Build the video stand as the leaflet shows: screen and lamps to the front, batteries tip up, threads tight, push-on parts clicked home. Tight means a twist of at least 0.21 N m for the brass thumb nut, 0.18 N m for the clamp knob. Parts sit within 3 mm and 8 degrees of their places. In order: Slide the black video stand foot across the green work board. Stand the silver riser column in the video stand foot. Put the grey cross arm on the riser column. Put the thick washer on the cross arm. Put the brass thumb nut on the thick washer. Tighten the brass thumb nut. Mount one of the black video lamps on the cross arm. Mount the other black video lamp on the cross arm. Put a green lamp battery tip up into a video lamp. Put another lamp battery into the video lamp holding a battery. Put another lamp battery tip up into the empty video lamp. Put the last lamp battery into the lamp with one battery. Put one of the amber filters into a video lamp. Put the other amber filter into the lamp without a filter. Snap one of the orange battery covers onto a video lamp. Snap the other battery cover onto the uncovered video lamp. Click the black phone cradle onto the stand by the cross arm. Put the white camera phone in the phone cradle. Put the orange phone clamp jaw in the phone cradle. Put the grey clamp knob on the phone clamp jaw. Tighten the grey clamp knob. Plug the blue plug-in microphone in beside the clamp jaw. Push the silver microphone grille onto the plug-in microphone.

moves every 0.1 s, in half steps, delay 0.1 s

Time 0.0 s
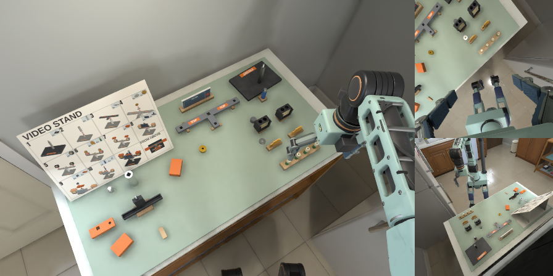C562 R571667322500600500600500505138e564595235

hold
R500494500
R500482500e500482500
R500466500e500464500
R500454500e500456500
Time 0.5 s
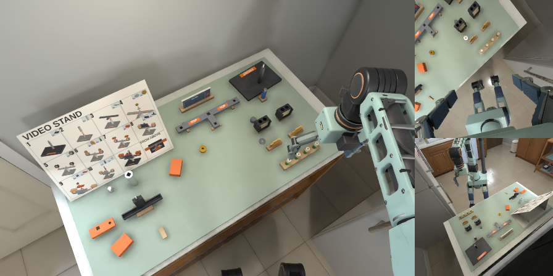C562 R571664322500600500600500505138e564594235

R500448500e500458500
R500452500e500460500
R500462500e500460500
R500462500e500458500
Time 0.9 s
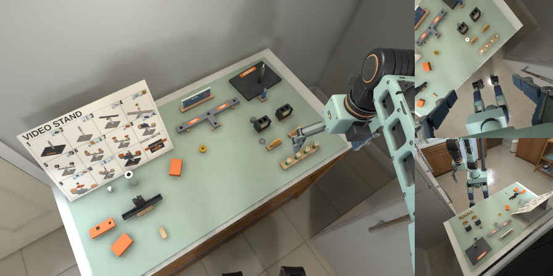C562 R571652322500600500600500505138e564582235

R500468500e500460500
R500480500e500468500
hold
hold
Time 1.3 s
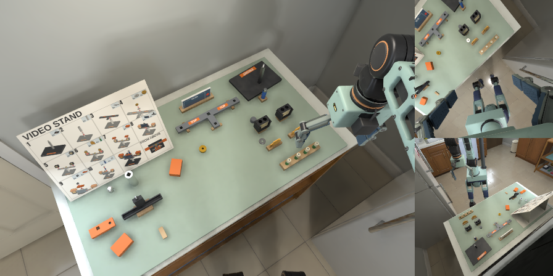C562 R571647322500600500600500505138e564576235

hold
hold
hold
B501499503
B505496514
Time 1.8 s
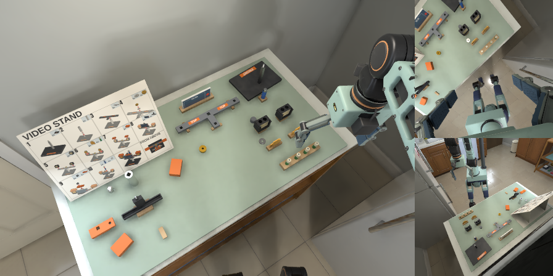C562 R571647323500600500600500505138e564576235

B511493529
B518489543
B522486554
B526484563
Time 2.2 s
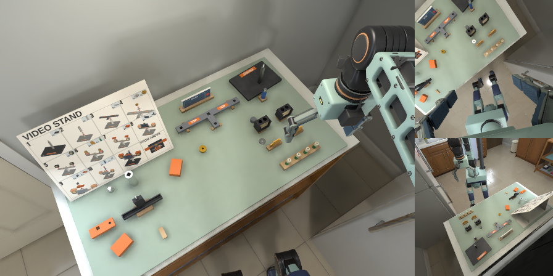C562 R564647329500600500599500515138e565576240

B528483569
B529483571
B529483571
B527484566
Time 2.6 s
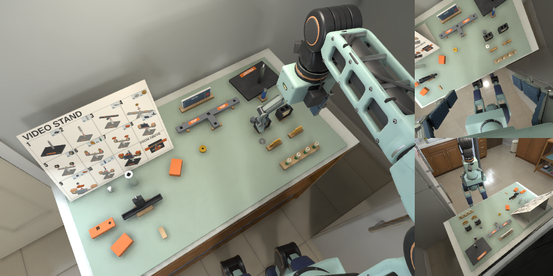C562 R546647339500600500594500535138e566576252

B524485559
B520488549
B514491536
B508495521
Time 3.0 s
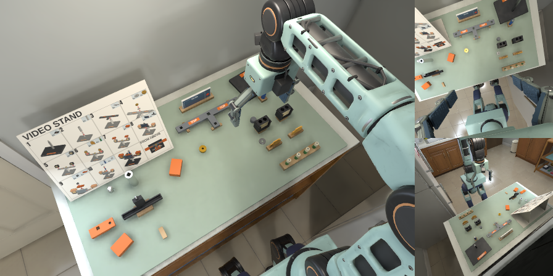C562 R530647345500600499586500550138e565576264

hold
hold
B498503492
B495506483
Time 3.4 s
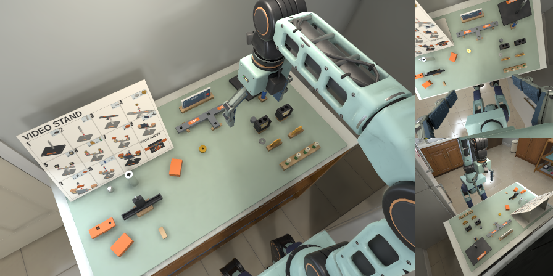C562 R528647345500600500585500552138e564576266

B495505485
hold
hold
hold
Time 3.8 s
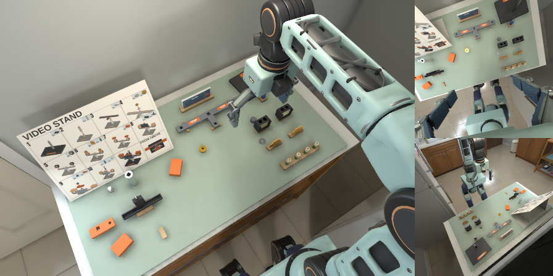C562 R531647345500600500587500549138e564576264

hold
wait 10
B500500499
B499501496
B497502493
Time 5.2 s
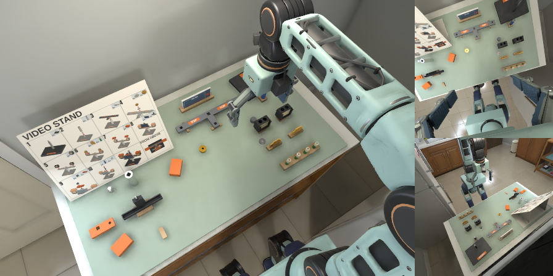C562 R531647345500600500587500549138e564576264

B496503492
B497502493
R501498504500504500500 B501499502
R505492515501512502500
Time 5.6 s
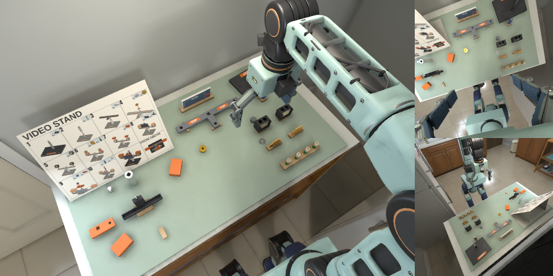C562 R533647344500600500588500547138e565576263

R510490532503526503500
R518500551506548505500
R524516570506568506489
R529532587505580511500
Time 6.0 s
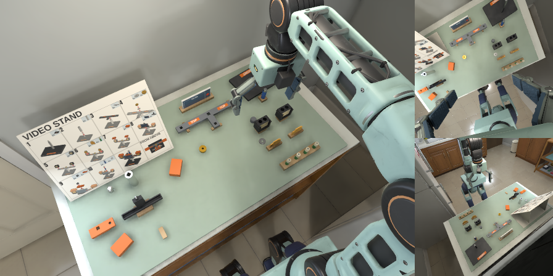C562 R535646351498600502596501528138e564577267

R533540594506586513474
R534544596507588515500
R531546595507586517479
R534550596505588517500
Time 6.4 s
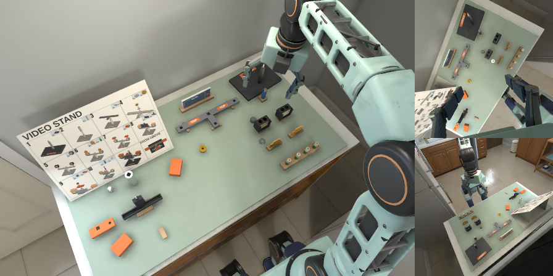C562 R542656374492599509590512458110e563581282

R533552594504588520474
R531554595502586520500
R531556595501584523475
R532560597499586525500
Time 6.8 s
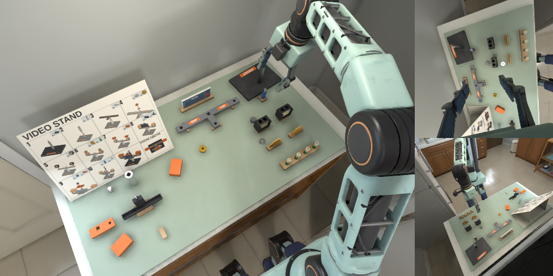C562 R549666392487598516549521415080e563586294

R535562598498588528474
R532562597498584528500
R531566595496584528484
R531568593495582531500
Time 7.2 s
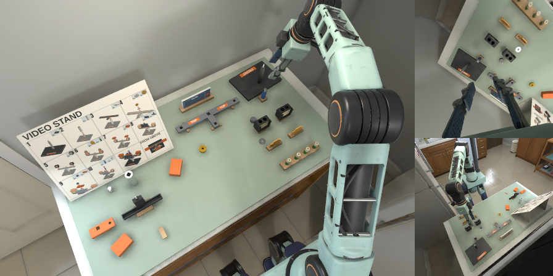C562 R557681416481595525474519405046e564602314

R530570589497576530500
R527570580496568528500
R520564563497554524500
R512550540498534515500
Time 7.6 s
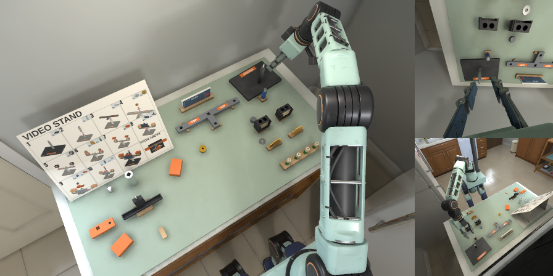C562 R563696434476592531426504433040e567619327

R506530519500516506500
R500512506
hold
hold
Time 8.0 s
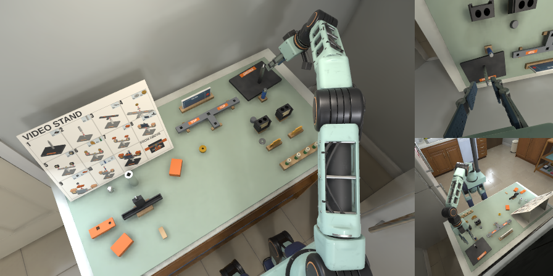C562 R564702438475591533419499442040e568622329

R500500500
hold
hold
R491508505
R483516512503500501500
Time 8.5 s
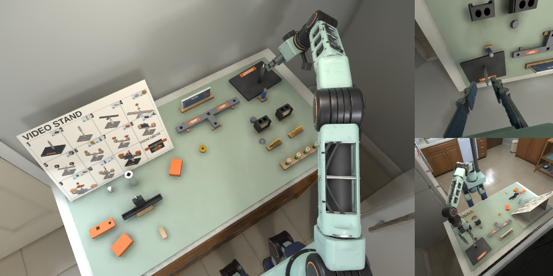C562 R564702438475591534419500441040e568622329

R478524515503498501500
R479528515
R483530514
R489532512
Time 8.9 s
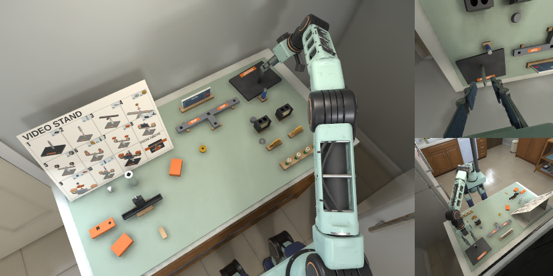C562 R560707441474590534420500441040e567626331

R491530513
R491530513
R491530511
R491530511
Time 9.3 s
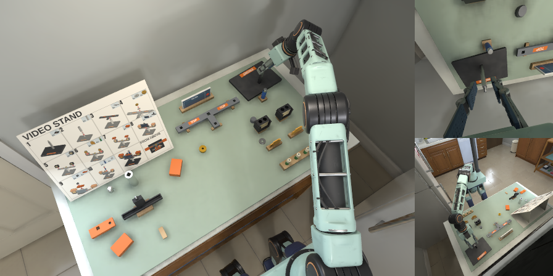C562 R558714444475590534420500441040e566632334

R491528511
R492524509
R497514505
hold
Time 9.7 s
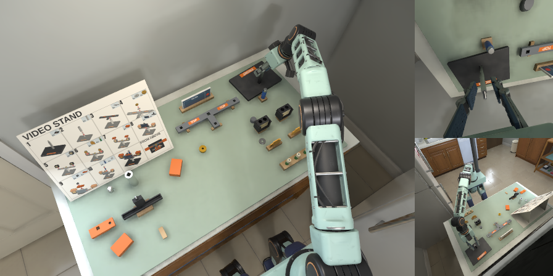C562 R556720446475590534419500441040e566639336

hold
R500500500500500500460
hold
hold
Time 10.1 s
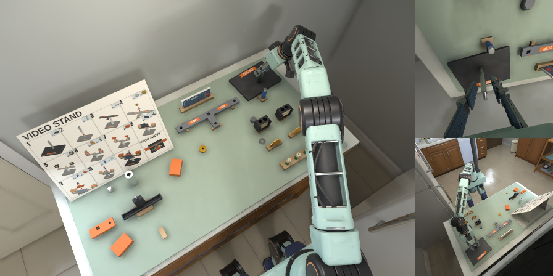C562 R556720446474590534419500441035e566639336

hold
hold
hold
hold
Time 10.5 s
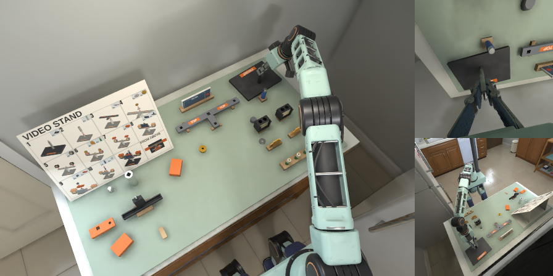C562 R556720446475590534419500441012e566639336

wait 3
R498498501
hold
hold
R498490501
R498482501
R498472501
R498466501
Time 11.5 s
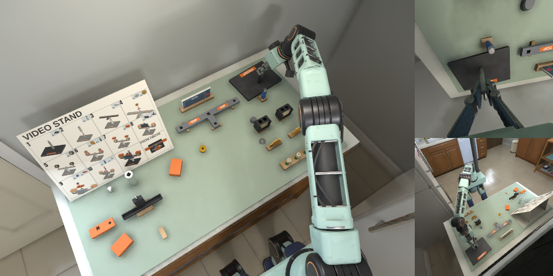C562 R556720446475591534419500441011e566639336

R498464501
hold
hold
R500480500
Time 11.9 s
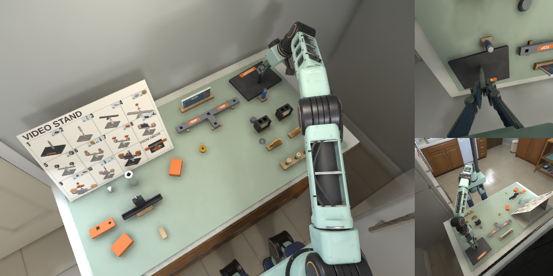C562 R556718446475591533419500441012e566638336

hold
hold
R503482501503504501500
R508482504503506501500
R511482507503510501500
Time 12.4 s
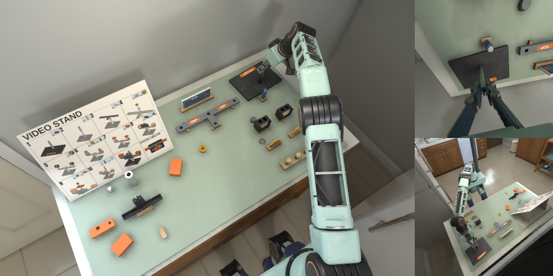C562 R556718446475591533419499441011e566638336

R516482510503512501500
R521482512504514499500
R523482514504516499500
R525484513504516499500
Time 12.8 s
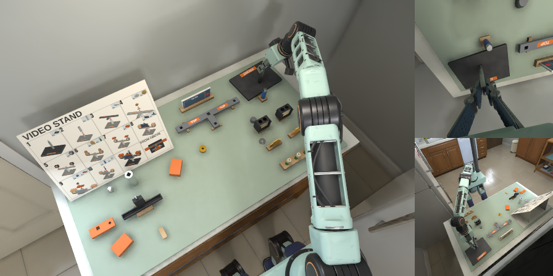C562 R556718447476591534416499446012e566639336

R524484511504514499500
R523484507
hold
R518486505502506499500
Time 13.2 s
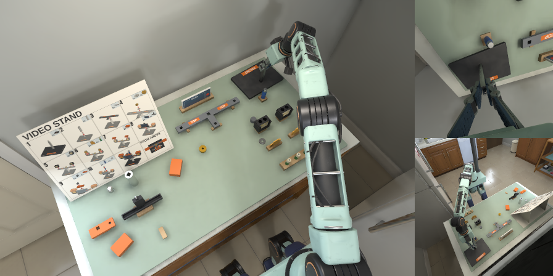C562 R558717448478591536413498452012e566639336

R516486504
hold
hold
R507492502502502499500
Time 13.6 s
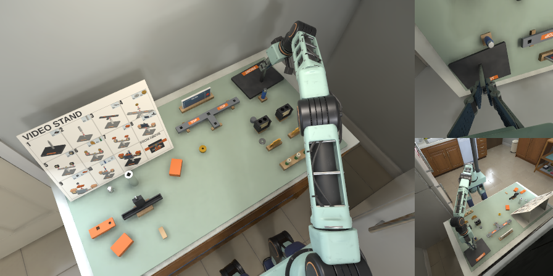C562 R558717448478591536412498452012e566640336

R500498500500500500532
R498498501
hold
R503508497
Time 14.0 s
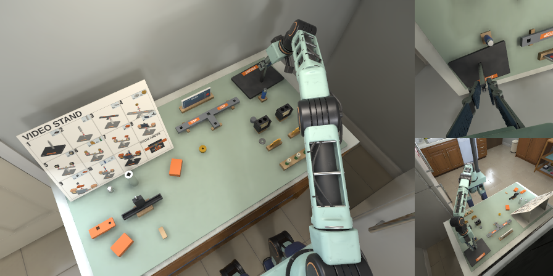C562 R558716449478591536412498452025e566641337

hold
hold
hold
hold
hold
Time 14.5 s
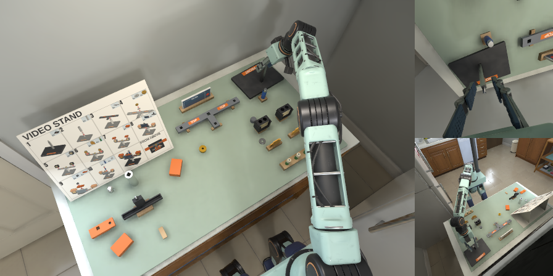C562 R558717449478591536412498452045e566641337

R500484500
R500466500
R499446498501494497500
R496442495504484492500
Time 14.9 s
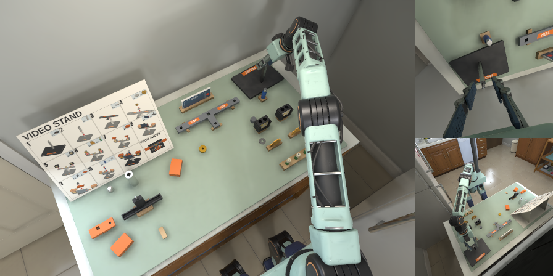C562 R558712449478591536412498452045e566640336

R490450488507460481500
R484464482510434470503
R483472480512422465500
R483478478512416463508
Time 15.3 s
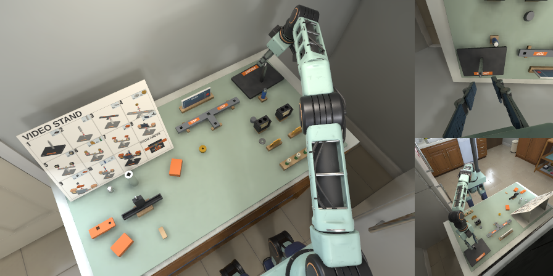C562 R556702446481592535437516424047e565634334

R480484477510414464500
R483488478510412464505
R483488478510412465500
R480488477508410464505
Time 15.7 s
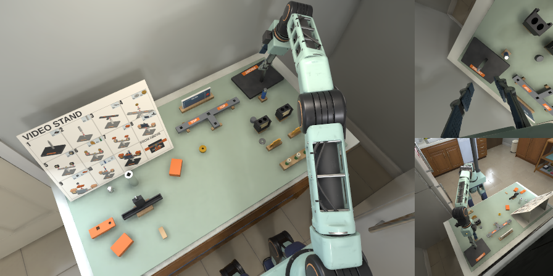C562 R551698440485594531512533406058e561626331

R480490477506412465500
R481494479505412467506
R483494478505412469500
R483494478503410470505
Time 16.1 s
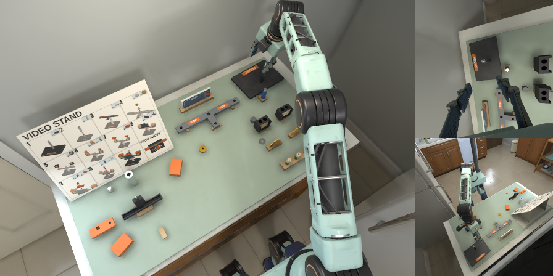C562 R547696435490596527575525439069e559623329

R482494476503410470500
R481496479501408470506
R480498477501410470500
R481502479499412471506
